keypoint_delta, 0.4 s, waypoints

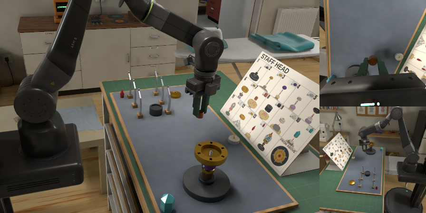R 156 519 885, 0 100 0, 80 0 60, 25. Base. Camera 1539, 2 50 87, 100 -4 0

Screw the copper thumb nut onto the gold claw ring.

R510469354525501509473501490 B500500500
